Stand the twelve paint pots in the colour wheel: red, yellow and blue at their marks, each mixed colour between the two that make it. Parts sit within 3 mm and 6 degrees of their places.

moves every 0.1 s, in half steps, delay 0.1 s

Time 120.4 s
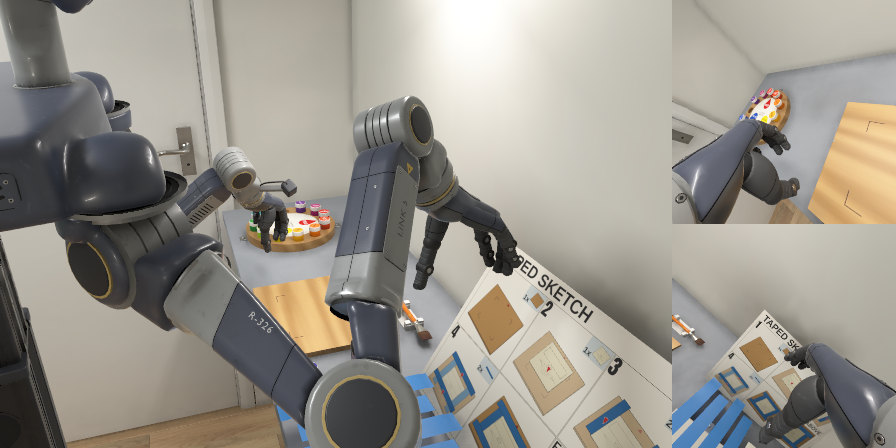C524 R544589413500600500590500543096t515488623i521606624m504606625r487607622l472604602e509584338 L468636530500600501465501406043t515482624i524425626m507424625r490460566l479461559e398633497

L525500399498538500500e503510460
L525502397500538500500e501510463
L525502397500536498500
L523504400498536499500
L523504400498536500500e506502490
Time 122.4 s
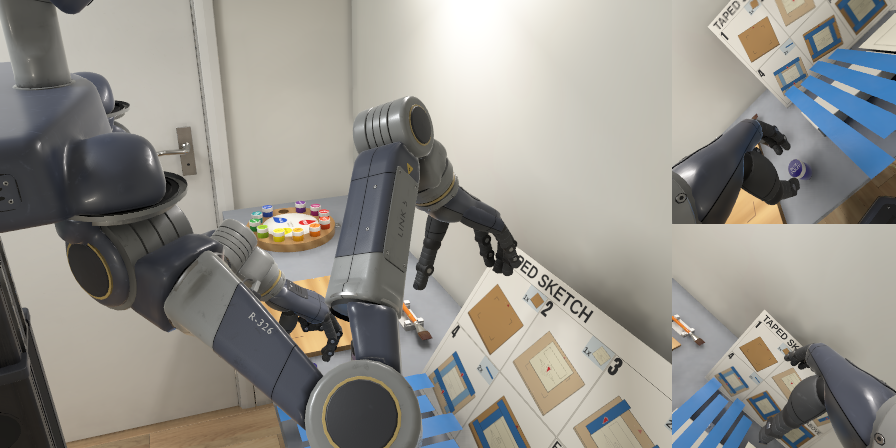C524 R544589412500600500590500543096t515488623i521606624m504606625r487607622l472604602e509584338 L490647445500600500401500486043t515482624i524425626m507424625r490460566l479461559e418633493

L497512505
L498522507
L499530504e469506493
L499532502t500496500i500505500m500504500e471504492
L498526500t500495500i500506500m500505500
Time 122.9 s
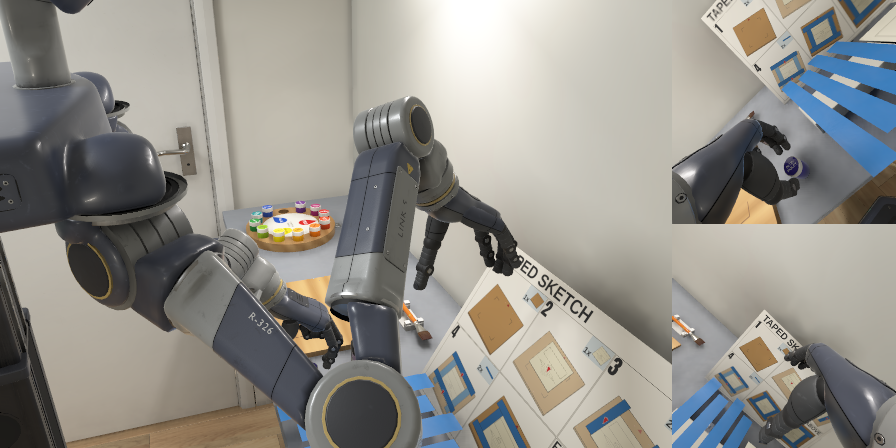C524 R544589412500600500590500543096t515488623i521606624m504606625r487607622l472604602e509584338 L490653446500600500401500486042t515482624i524425626m507424625r490460566l479461559e413635492

L498516500t500495500i500506500m500505500
L496506501t500496500i500506500m500505500
Lt500496500i500506500m500505500
Lt500496500i500506500m500505500
L498500500t501500500i500502500m500505500
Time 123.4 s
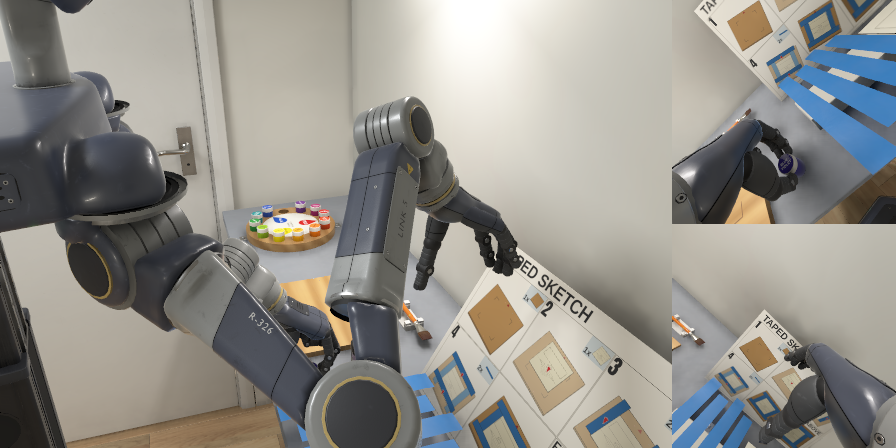C524 R544590412500600500590500543096t515488623i521606624m504606625r487607622l472604602e509584338 L490656446500600500401500486027t515476625i524435626m507433625r490460566l479461559e409635490

Lt500501500m500505500
Lt500497499i499504499m500501499
Lt501490498i499506499m500501499r500500499l500500499
Lt501485497i499507498m499503498r500500497l500500497
L497500503t501485497i499508498m499505498l501500497
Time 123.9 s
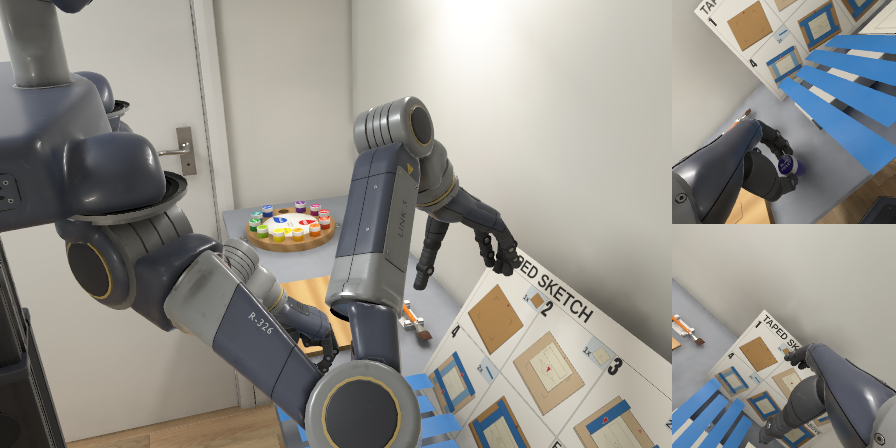C524 R544590412500600500590500543096t515488623i521606624m504606625r487607622l472604602e509584338 L490656446500600500401500486024t515476624i524437626m507436625r490460566l478461559e410635490

Lr500500497
L497502503r500500497l501499498
Lr500500497l500500498
Lt502485496i498509497m500506498r500500497l500500498
Lr500500497l500500498
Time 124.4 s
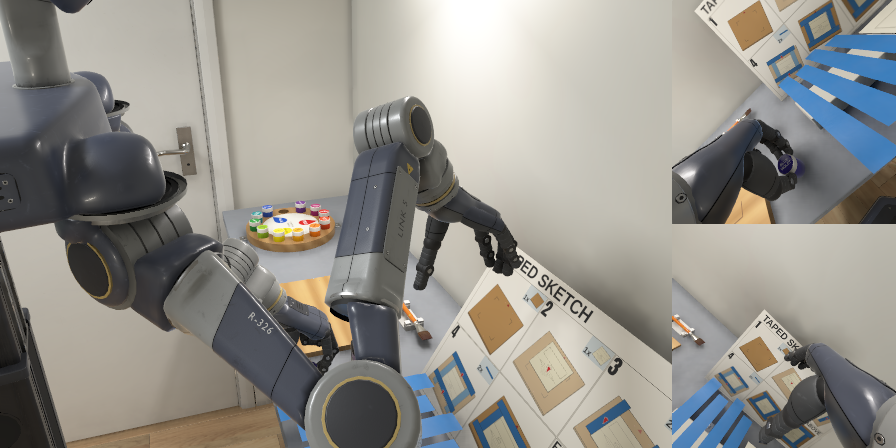C524 R544590412500600500590500543096t515488623i521606624m504606625r487607622l472604602e509584338 L490656446500600500401500486023t514474624i524437626m506436625r490460560l479460554e409635490

L497490505l500499498
L495470512500498500500r500499498l500499498
L493456532500494500500
L488454562500488500500
L484460586500484500500r499499499l500499499e469502501
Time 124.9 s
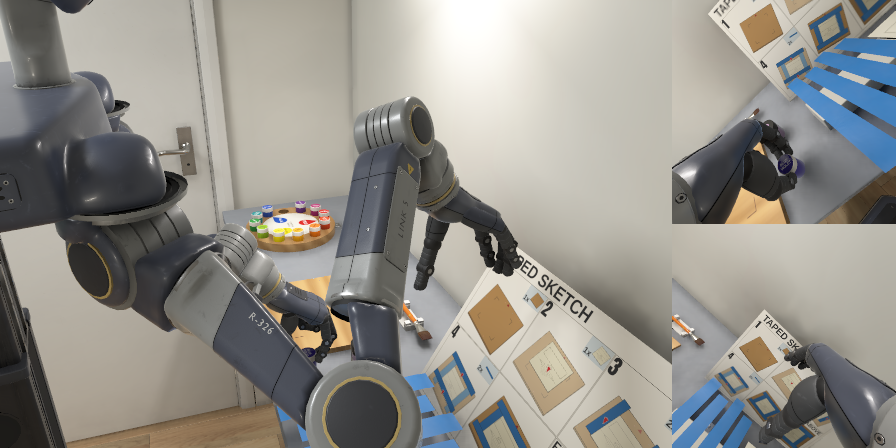C524 R544590412500600500590500543096t515488623i521606624m504606625r487607622l472604602e509584338 L489649451500600500401500483023t514474624i524437626m506436625r491459557l479459552e410635491

L482468597500482500500e464500505
L482476603500480500500e466498512
L482480605500480500500r500499499
L482484605500480500500
L482486603500480500500
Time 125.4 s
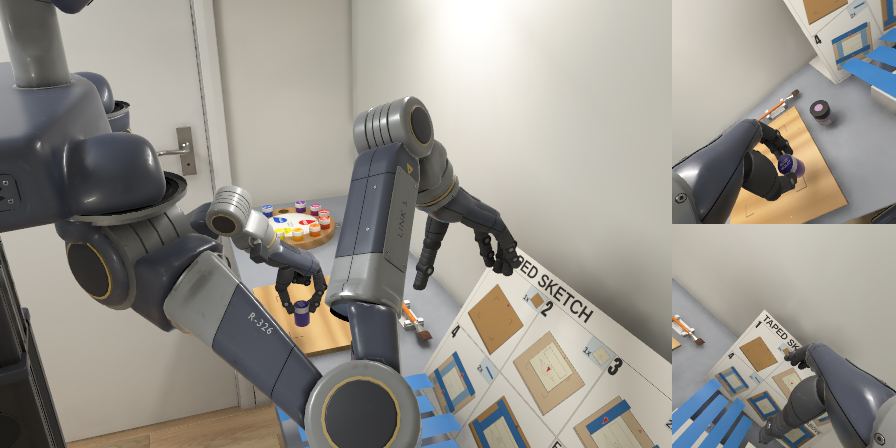C524 R544590412500600500590500543096t515488623i521606624m504606625r487607622l472604602e509584338 L486642478500600499406500466023t514474624i524437626m506436625r490458556l478458551e401635494

L482488603502480501500
L482488603502480501500
L482490605500480500500
L482492605500480500500
L482494605502480500500e487486530
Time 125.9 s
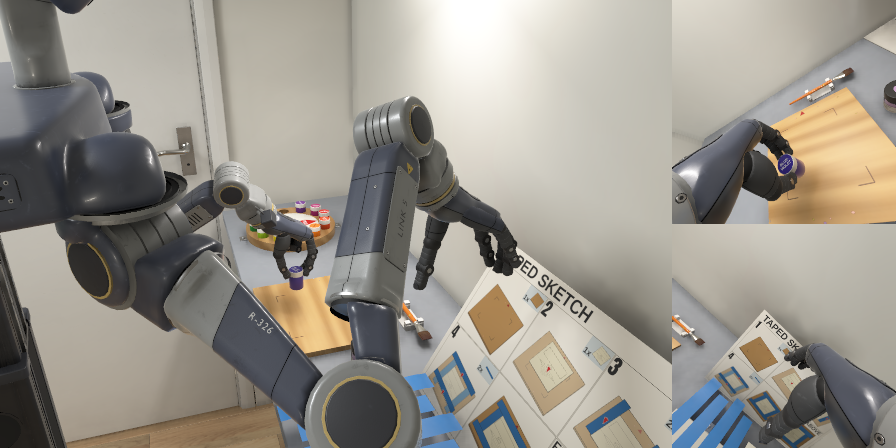C524 R544589413500600500590500543096t515488623i521606624m504606625r487607622l472604602e509584338 L481639507500600499414500449023t514474624i524437626m506436625r490458556l478458551e395633499

L484494605502480500500e488484536
L484494605500480500500e490482535
L482494603500480500500e491482533
L482496603502480500500e492482535
L484498603502480500500e494480536
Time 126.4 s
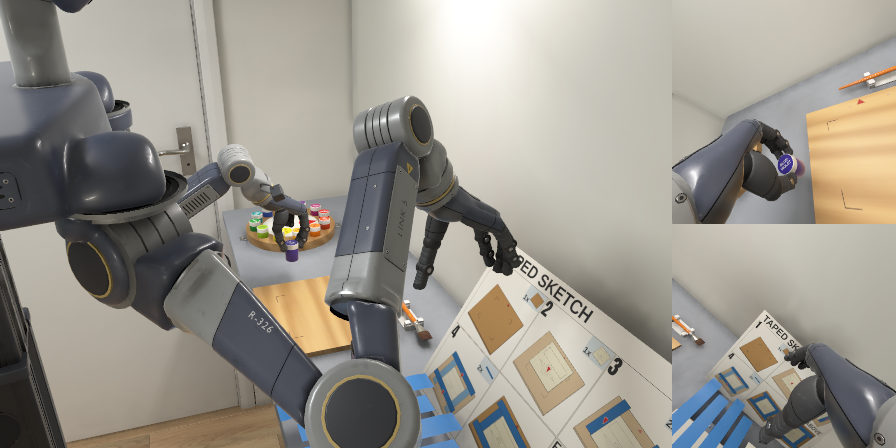C524 R544590413500600500590500543096t515488623i521606624m504606625r487607622l472604602e509584338 L477638535500600500425499434023t514474624i524437626m506436625r490458556l478458551e392628507

L484498605502480500500e498478535
L484498605502480500500e500478535
L482500603500480500500e501476537
L482500603500480500500e503474536
L484500603501480498500e506474535
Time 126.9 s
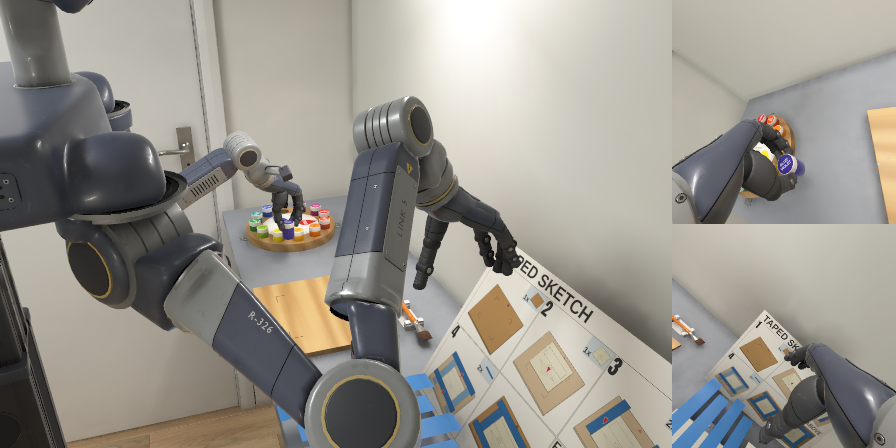C524 R544589413500600500590500543096t515488623i521606624m504606625r487607622l472604602e509584338 L473638564499600499439499421023t514474624i524437626m506436625r490458556l478458551e391622517

L484502603502480500500e508474535
L482504603502478500500e513470536
L484504603502480500500e515468536
L484504603502480500500e519466537
L483506601502480500500e525464537
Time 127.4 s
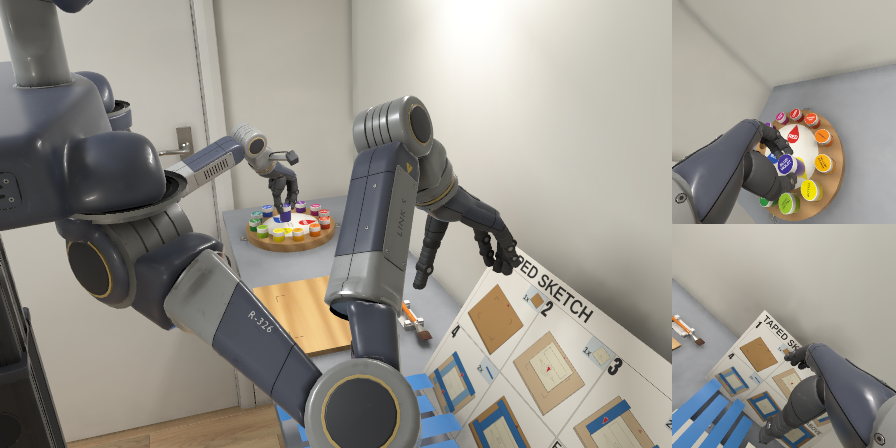C524 R544589413500600500590500543096t515488623i521606624m504606625r487607622l472604602e509584338 L468639595500600499457499410023t514474624i524437626m506436625r490458556l478458551e395612529

L483510601502480500500e529462534
L483512601502480500500e535458535
L483516599502480500500
L484520596502480500500
L488524579502484500500
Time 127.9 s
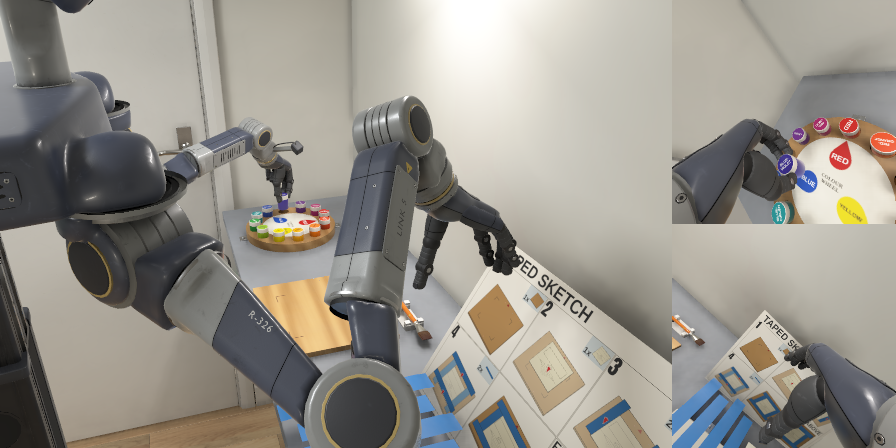C524 R544589413500600500590500543096t515488623i521606624m504606625r487607622l472604602e509584338 L464643620500600499472499404023t514474624i524437626m506436625r490458556l478458551e403603537

L492526551504490499500
L493522524504494501500
L496510507
hold
hold
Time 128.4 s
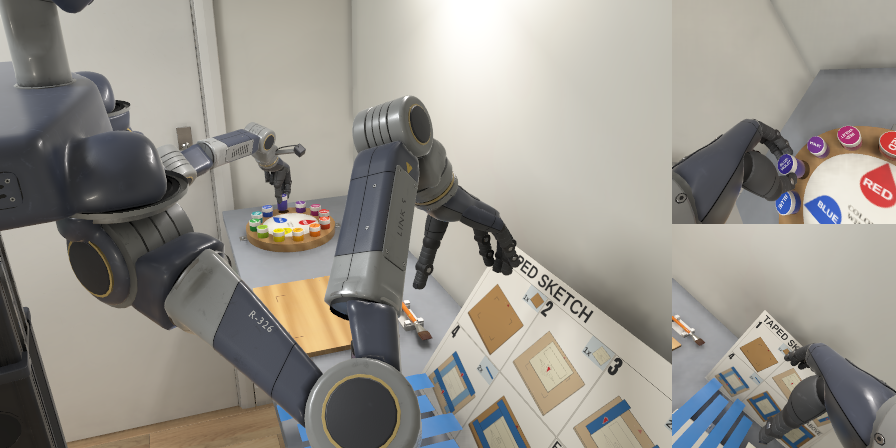C524 R544589413500600500590500543096t515488623i521606624m504606625r487607622l472604602e509584338 L463648631500600500479500402023t514474624i524437626m506436625r490458556l478458551e411596541

hold
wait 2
L501498496
hold
L501496496
hold
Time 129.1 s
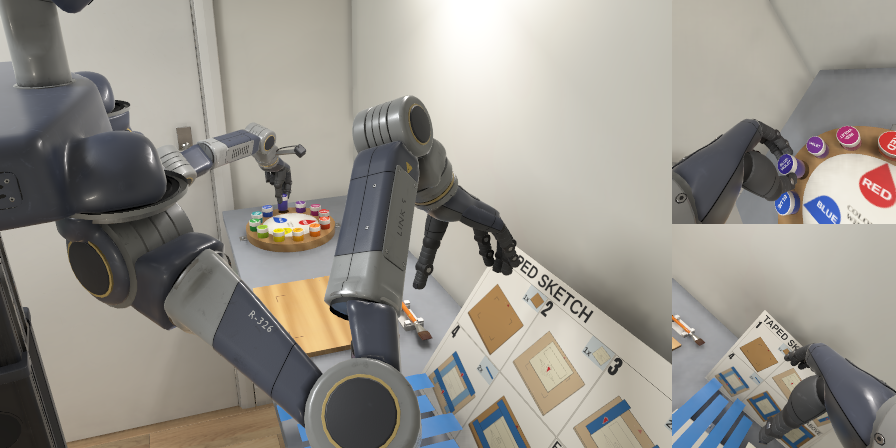C524 R544589413500600500590500543096t515488623i521606624m504606625r487607622l472604602e509584338 L463648630500600500479500402023t514474624i524437626m506436625r490458556l478458551e411596540

hold
L500502498
L501506498
L501512498
L500518498
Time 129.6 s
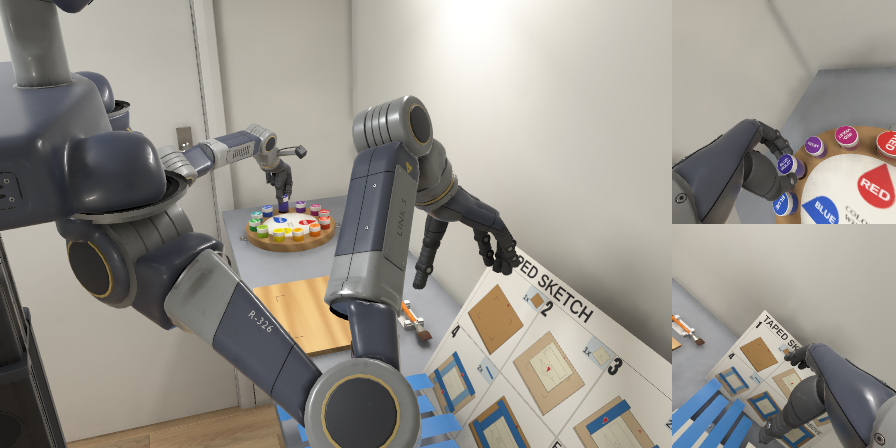C524 R544589413500600500590500543096t515488623i521606624m504606625r487607622l472604602e509584338 L464650630500600500479500402023t514474624i524437626m506436625r490458556l478458551e412596540

L497520497
L497520497
L498512499
hold
hold
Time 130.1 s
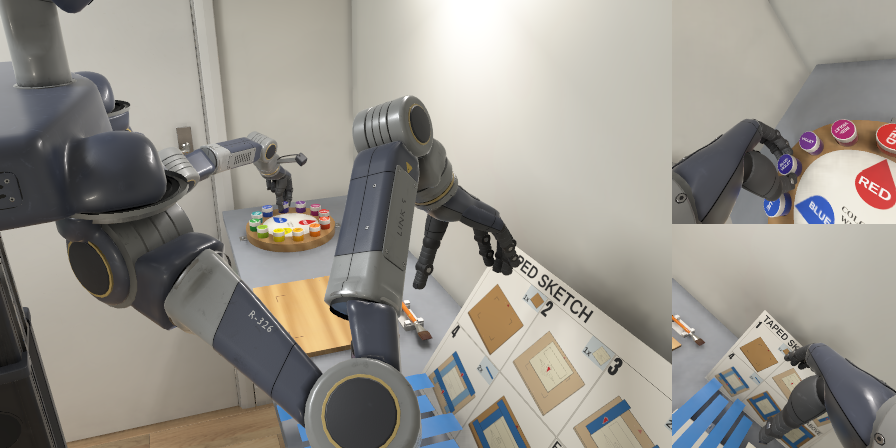C524 R544589413500600500590500543096t515488623i521606624m504606625r487607622l472604602e509584338 L464654630500600500479500402023t514474624i524437626m506436625r490458556l478458551e413597540

L500498498500502500500t501489498i499507498m500504499r500499500
Lt500496499i500502499m500501499r500499500
Lt500501500i500499500m500499500r500501500
L500494498t500502500i500498500m500498500r500501500
L499478496t500503500i500497500m500497500
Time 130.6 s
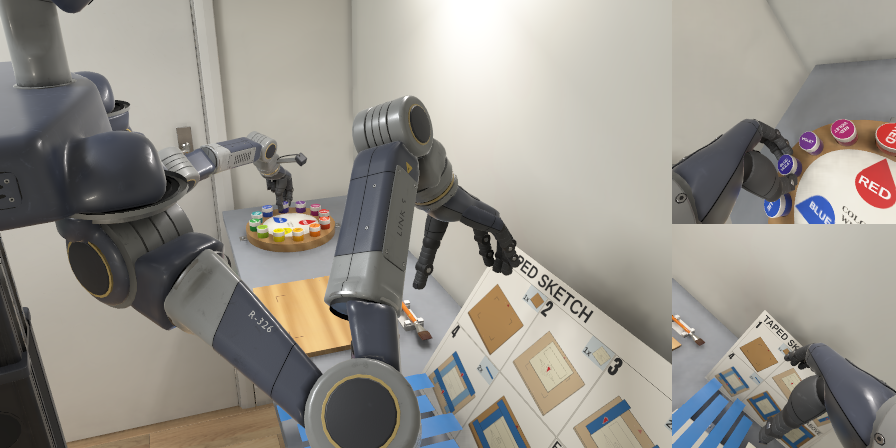C524 R544589413500600500590500543096t515488623i521606624m504606625r487607622l472604602e509584338 L464654630500600500478500402026t514476624i524436626m506435625r490458556l478458551e413597540

L497456495t500504500i500496500m500496500
L491438480t501507500i499489500m500491500r500500503l500502504
L485426463500504500500t501504500r500501504l500501503e451508500
L476430442500508500500i500494500r500501507l501502505
L470438427498510500500m500498500l500500503
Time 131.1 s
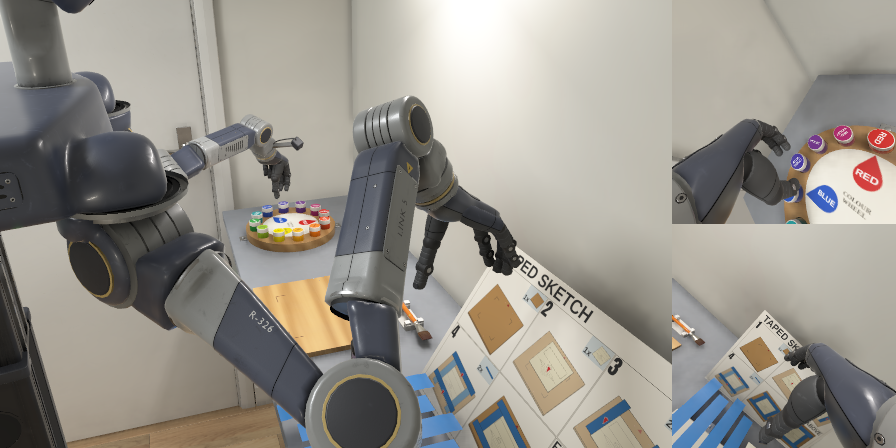C524 R544589413500600500590500543096t515488623i521606624m504606625r487607622l472604602e509584338 L461638623500600501476501403043t515483624i524424626m506425625r490459561l478460555e402600539

L468448419498510500500r500501504l500500503
L468454417498512500500r500500502l500500502
L468456417498512500500r500500502
L471458423498510500500
L478464444496508501500l501500501
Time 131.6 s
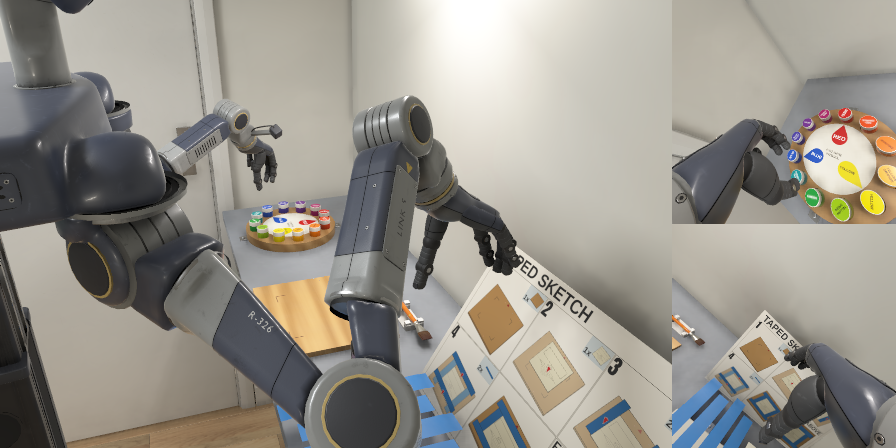C524 R544589413500600500590500543096t515488623i521606624m504606625r487607622l472604602e509584338 L454626604500600501467501406044t515483624i524424626m506424625r490460566l478460558e391607533

L485472464496506501500e484496500
L492484483e490492502
Ll500501501
L500498498
hold
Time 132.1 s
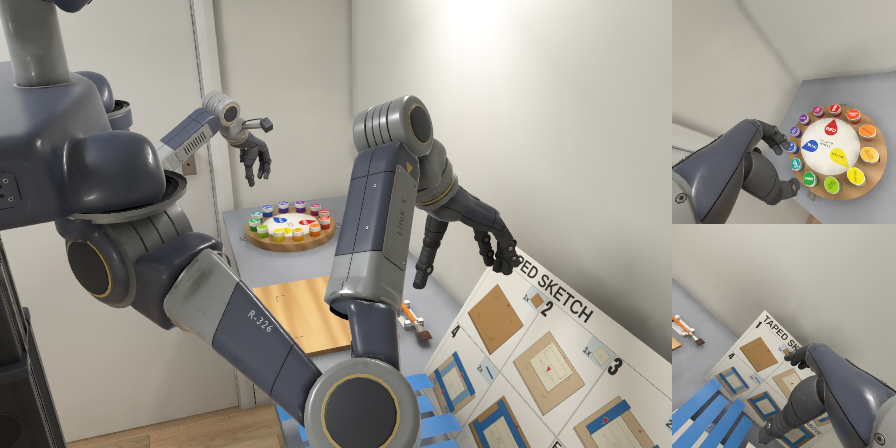C524 R544589413500600500590500544096t515488623i521606624m504606625r487607622l472604602e509584338 L451621598500600500464500407044t515483624i524424626m506424625r490460566l479461559e387608531

hold
hold
hold
hold
hold
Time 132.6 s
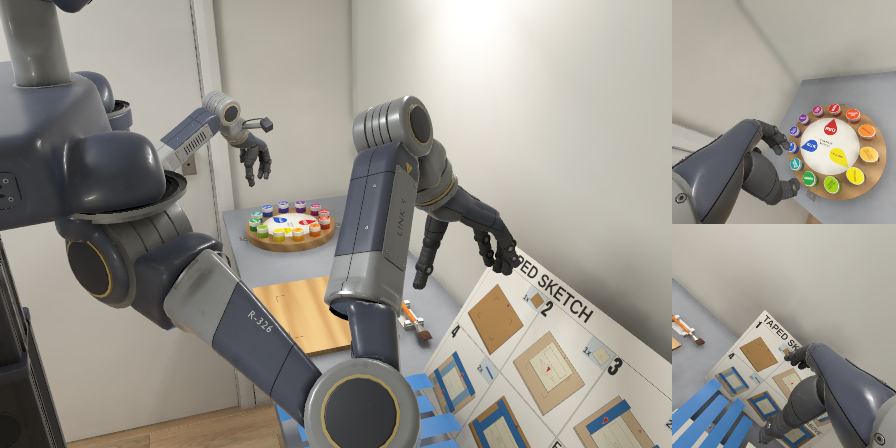C524 R544589413500600500590500543096t515488623i521606624m504606625r487607622l472604602e509584338 L451621598500600499464499407044t515483624i524424626m506424625r490460566l479461560e387607531

hold
hold
hold
hold
hold
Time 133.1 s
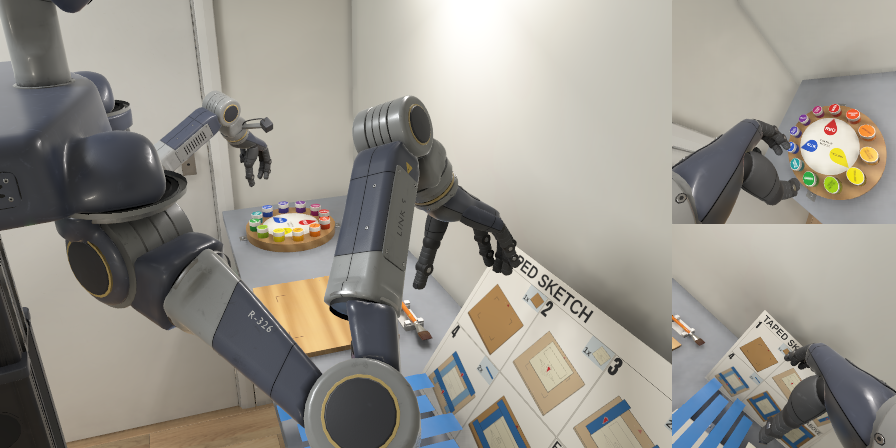C524 R544589413500600500590500543096t515488623i521606624m504606625r487607622l472604602e509584338 L451621598500600499464499407044t515483624i524424626m506424625r490460566l479461560e387607531

done
